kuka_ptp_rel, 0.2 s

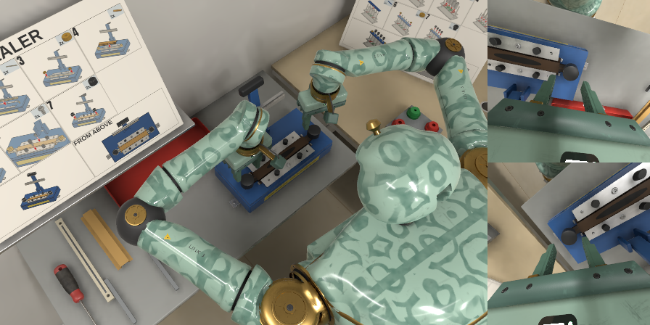R joints 102 37 -83 112 -127 120 -132, 453 -141 122, 0 0 -100, 23 97 0, 50. L joints 104 31 -85 114 -124 117 -129, 431 93 124, 1 0 -100, -10 99 0, 50. Torso joints 267. Base. Camera 1 392 1096, 41 -27 -87, -55 -83 1

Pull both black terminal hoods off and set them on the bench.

R: PTP_REL {A1 -1.74, A2 -0.08, A3 -0.53, A4 0.39, A5 -1.01, A6 -1.42, A7 1.57}
L: PTP_REL {A1 -1.63, A2 0.64, A3 -0.58, A4 1.18, A5 -0.87, A6 -1.13, A7 1.26}
